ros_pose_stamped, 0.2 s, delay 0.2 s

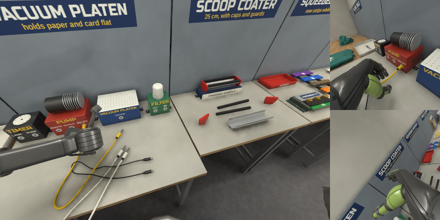R 499 -208 1430, 80 56 -19, 57 -82 -3, 96, tips 15 -12 123, 21 106 124, 4 106 125, -13 107 122, -28 104 102. L 484 291 920, 50 5 -86, -18 -97 -16, 25, tips 15 -26 124, 21 -66 125, 4 -67 125, -12 -68 121, -27 -69 109. Base. Camera 104 -10 1403, 71 -9 -69, -13 -99 0
right_pose: {position: {x: 0.4988, y: -0.2082, z: 1.4301}, orientation: {x: -0.740, y: -0.222, z: -0.603, w: 0.198}}
right_gripper: {position: 0.0960}
right_thumb: {thumb_x: 0.0149, thumb_y: -0.0120, thumb_z: 0.1231}
right_index: {index_x: 0.0211, index_y: 0.1056, index_z: 0.1242}
right_middle: {middle_x: 0.0039, middle_y: 0.1063, middle_z: 0.1253}
right_ring: {ring_x: -0.0126, ring_y: 0.1067, ring_z: 0.1216}
right_little: {little_x: -0.0282, little_y: 0.1044, little_z: 0.1022}
left_pose: {position: {x: 0.4843, y: 0.2912, z: 0.9204}, orientation: {x: -0.959, y: 0.107, z: -0.256, w: 0.053}}
left_gripper: {position: 0.0253}
left_thumb: {thumb_x: 0.0150, thumb_y: -0.0263, thumb_z: 0.1241}
left_index: {index_x: 0.0214, index_y: -0.0664, index_z: 0.1249}
left_middle: {middle_x: 0.0041, middle_y: -0.0669, middle_z: 0.1250}
left_ring: {ring_x: -0.0122, ring_y: -0.0677, ring_z: 0.1213}
left_little: {little_x: -0.0273, little_y: -0.0692, little_z: 0.1093}
base: {forward: 0.0000, left: 0.0000, turn_left: 0.000}

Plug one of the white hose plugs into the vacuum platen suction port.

right_pose: {position: {x: 0.4987, y: -0.2092, z: 1.4300}, orientation: {x: -0.740, y: -0.222, z: -0.604, w: 0.198}}
left_pose: {position: {x: 0.4458, y: 0.2238, z: 0.9184}, orientation: {x: -0.969, y: 0.228, z: -0.086, w: 0.024}}
left_gripper: {position: 0.0256}
left_thumb: {thumb_x: 0.0152, thumb_y: -0.0259, thumb_z: 0.1242}
left_index: {index_x: 0.0214, index_y: -0.0663, index_z: 0.1250}
left_middle: {middle_x: 0.0041, middle_y: -0.0674, middle_z: 0.1248}
left_little: {little_x: -0.0272, little_y: -0.0693, little_z: 0.1093}
